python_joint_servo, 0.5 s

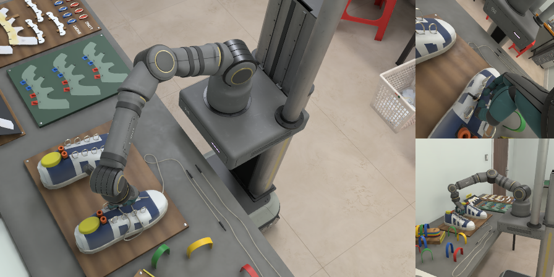R joints 13 64 58 70 136 -86 44, 511 137 909, 37 -7 -93, -93 1 -37, 5, tips 14 27 90, 15 52 92, 5 37 61. Torso joints 576. Base. Camera 720 670 2103, -37 -41 -83, -82 56 9
arm.servo_j([0.226, 1.117, 1.006, 1.222, 2.365, -1.498, 0.774])
arm.gripper.move(0.005)
arm.move_thumb(0.014, 0.027, 0.090)
arm.move_index(0.015, 0.052, 0.092)
arm.move_middle(0.005, 0.037, 0.061)
torso.move(0.576)
base.move(0.000, 0.000, 0.000)

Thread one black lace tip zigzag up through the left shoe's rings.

arm.servo_j([0.675, 1.277, 1.285, 1.384, 2.511, -1.383, 0.204])
arm.move_thumb(0.015, 0.027, 0.090)
arm.move_middle(0.005, 0.036, 0.062)
